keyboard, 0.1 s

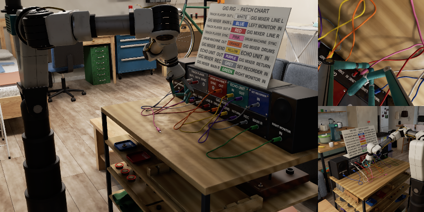R 113 517 1576, 30 95 10, -61 11 79, 28, tips 0 -12 176, -38 -22 123, -4 4 172. Base. Camera 569, -1 31 95, 100 2 0

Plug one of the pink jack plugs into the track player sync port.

> d3 r13 w11 q1 x15
